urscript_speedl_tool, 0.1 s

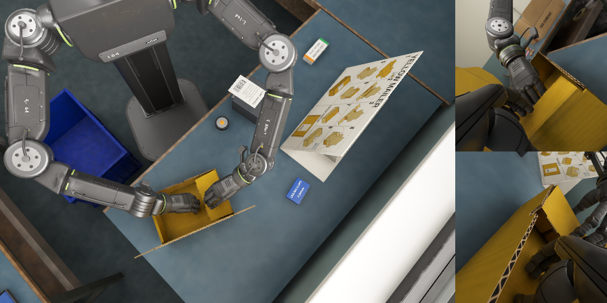R -128 1029 90, 11 97 -23, 95 -3 32, 29, tips 13 18 104, 17 61 105, 4 59 106, -10 60 102, -23 61 92. L -23 974 123, -16 95 -25, 89 25 39, 68, tips 13 3 105, 17 -76 105, 3 -80 105, -10 -79 102, -24 -81 90. Base. Camera 1045, 1 96 26, 100 -1 0

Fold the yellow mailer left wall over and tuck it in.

speedl(in_tool([0.000, 0.000, 0.000, 0.00, 0.00, 0.00]), a=5) # right
rq_move(171) # right
set_thumb([-0.003, 0.053, -0.007]) # right
set_index([-0.010, 0.000, -0.010]) # right
set_middle([0.000, 0.000, 0.000]) # right
set_ring([0.000, 0.000, 0.000]) # right
set_little([0.000, 0.000, 0.000]) # right
speedl(in_tool([0.012, 0.025, 0.054, -0.19, -0.27, -0.02]), a=5) # left
rq_move(53) # left
set_thumb([0.000, 0.000, 0.000]) # left
set_index([-0.001, -0.028, -0.001]) # left
set_middle([0.000, 0.009, 0.000]) # left
set_ring([0.000, 0.015, 0.000]) # left
set_little([0.001, 0.032, 0.016]) # left
set_base([0.000, 0.000, 0.00])
